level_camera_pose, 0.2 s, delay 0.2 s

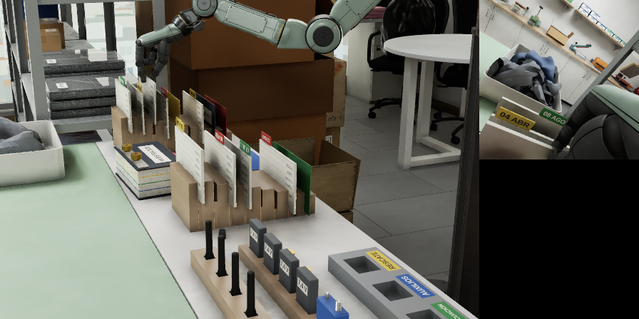R -265 373 1912, -22 97 -6, -97 -22 -10, 0, tips 19 48 148, 22 65 150, 8 54 77, -14 51 68. Base. Camera 583, 0 31 95, 100 1 0
R434593728478597494403478490000t500500500i500500500m500500500r500500500 B500500500

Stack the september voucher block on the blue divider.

R434586728478597494403478490000t506536482i508464480
